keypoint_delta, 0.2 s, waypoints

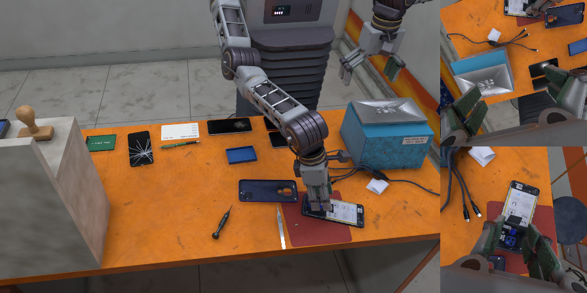R 261 731 541, 32 94 -10, -26 -1 -97, 44. L 382 509 761, 0 100 0, -99 0 -11, 112. Camera 779, -1 71 71, 100 1 0

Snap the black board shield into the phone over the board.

R506455508483507527472508487 L500500500
